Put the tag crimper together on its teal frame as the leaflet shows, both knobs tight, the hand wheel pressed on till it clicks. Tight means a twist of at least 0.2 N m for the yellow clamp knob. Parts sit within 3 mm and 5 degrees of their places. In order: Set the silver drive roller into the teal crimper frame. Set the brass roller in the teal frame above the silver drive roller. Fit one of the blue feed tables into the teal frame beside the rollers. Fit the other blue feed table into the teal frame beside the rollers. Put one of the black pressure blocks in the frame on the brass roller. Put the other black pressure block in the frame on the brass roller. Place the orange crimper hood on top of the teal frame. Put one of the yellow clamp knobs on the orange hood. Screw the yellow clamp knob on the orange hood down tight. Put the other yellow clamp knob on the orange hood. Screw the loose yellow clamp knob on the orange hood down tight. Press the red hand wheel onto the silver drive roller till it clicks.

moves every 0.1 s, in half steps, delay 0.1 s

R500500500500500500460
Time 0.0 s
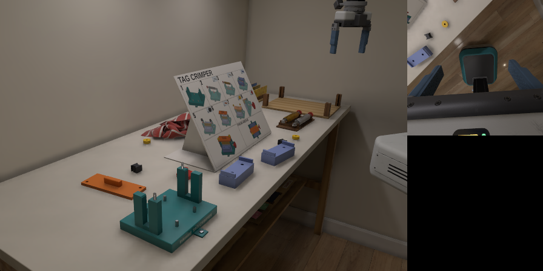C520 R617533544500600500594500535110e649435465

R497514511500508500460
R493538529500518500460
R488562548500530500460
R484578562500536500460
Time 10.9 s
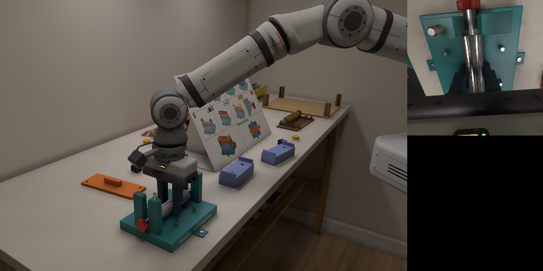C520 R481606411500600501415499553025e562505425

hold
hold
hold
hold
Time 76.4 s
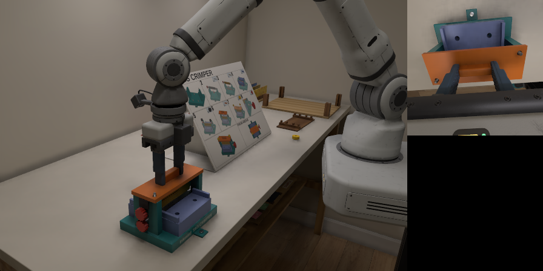C520 R480586411500600500554500584051e550472440

R500502500500500500515
hold
hold
hold
hold
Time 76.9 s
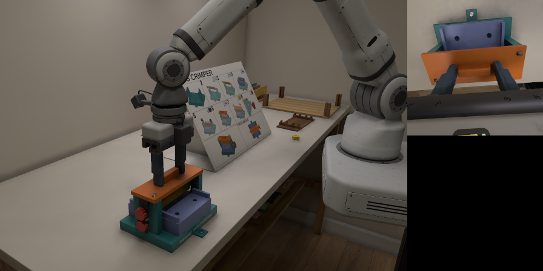C520 R481586411500600500554500584066e550473440

hold
R497486504500498500500
R494460510500496500500
R483448535500488500500
R467458569500476500500
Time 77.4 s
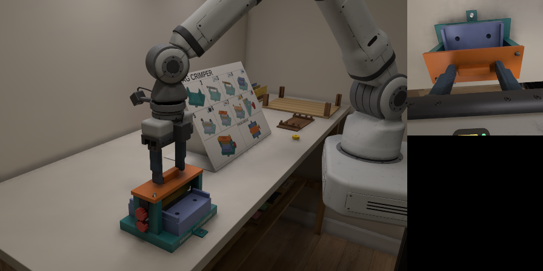C520 R480583412500600500552500585066e551471441

R452480595500468500500
R447492605500466500500
R448498607500464500500
R449500606500464500500
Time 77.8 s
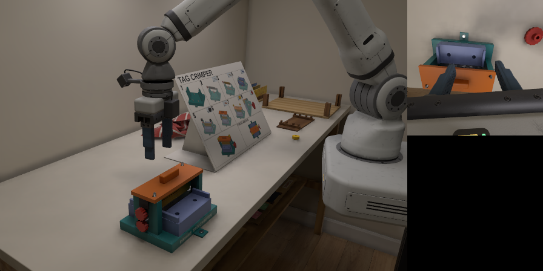C520 R472577429500600500535500594066e549471449

R447500605500464500478
R447500605501464502500
R449500606501464502500
R449500606501464502500
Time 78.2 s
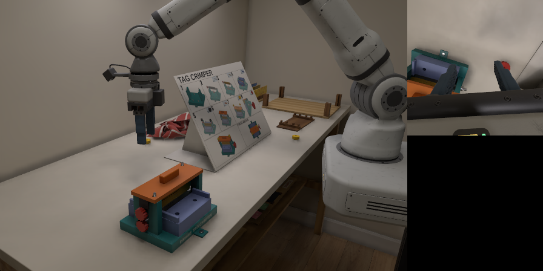C520 R461577450500600500510500599058e543475459

R447498605502464499500
R447500605502464499500
R449502606500464500500
R456506607501462502500
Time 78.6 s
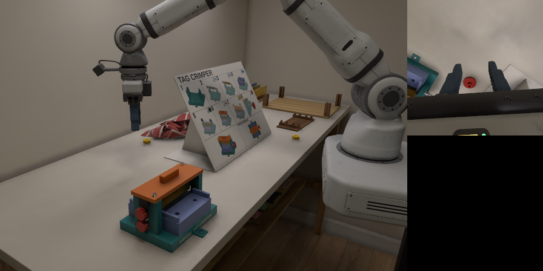C520 R450577472501600500485500599044e536482469

R465514609501462502500
R476524612501462502500
R489532612500462500500
R501540609501462502500
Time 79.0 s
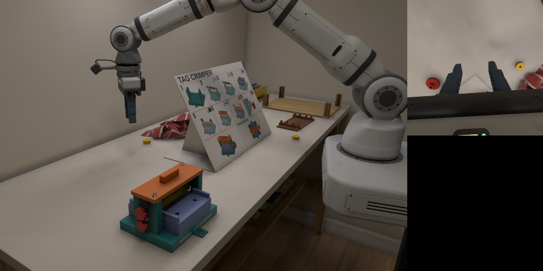C520 R443580494500600500460500592044e530491479

R513548605501462502500
R523554602501464502500
R525558594500464500500
R523564583500464500500
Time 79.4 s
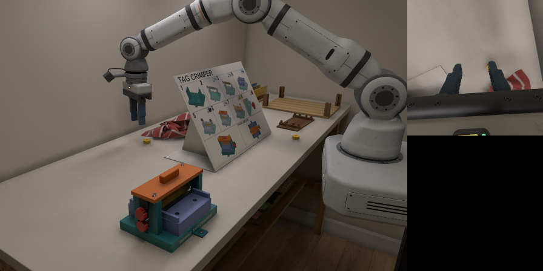C520 R445590515500600500437500578044e529497491

R515566560502472499500
R508562530503484501500
R501544506501492502500
R502520499
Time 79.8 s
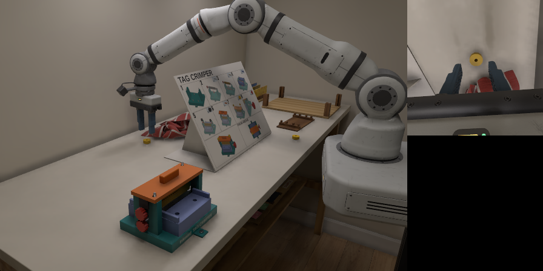C520 R448603528500600500423500564044e527504498

R502506499500500500500
R500500500
hold
R500498500
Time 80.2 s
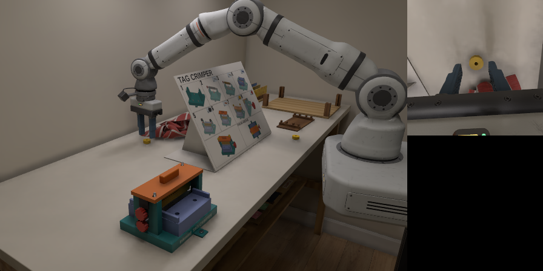C520 R448605528500600500423500563044e527505498

hold
hold
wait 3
R500514500
R498528501
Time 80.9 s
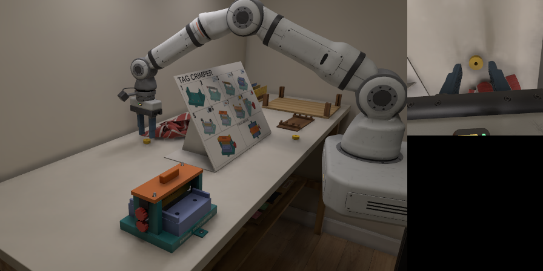C520 R448605528500600500423500563044e527505498

R498534501
R498528501
R500516500
hold
